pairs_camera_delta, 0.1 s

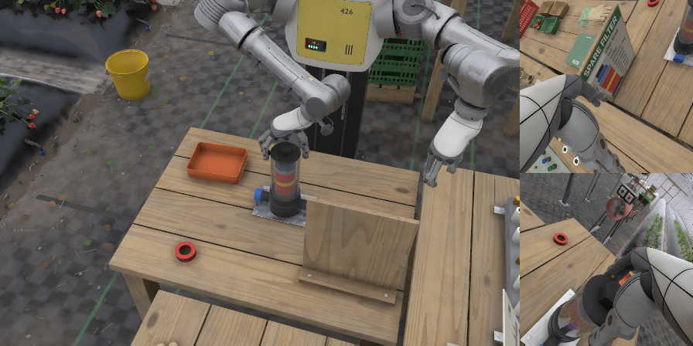R 68 -49 1360, 3 68 73, -99 -7 10, 86, tips 10 -3 134, 25 100 135, 7 97 135, -11 43 72. L 426 -29 1155, 33 43 84, 65 -75 13, 104, tips 9 10 133, 26 -112 135, 6 -113 135, -11 -43 72. Base. Camera 1186, -2 -68 -73

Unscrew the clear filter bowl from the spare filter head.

R: position x=+0 y=+0 z=+0 grip=-3 thumb thumb_x=+0 thumb_y=+0 thumb_z=+0 index index_x=+0 index_y=-6 index_z=+0 middle middle_x=+0 middle_y=+0 middle_z=+0 ring ring_x=+0 ring_y=+0 ring_z=+0 | L: position x=+0 y=+0 z=+0 thumb thumb_x=+0 thumb_y=+0 thumb_z=+0 ring ring_x=+0 ring_y=+0 ring_z=+0 | base forward=+0 left=+0 turn_left=+0.0
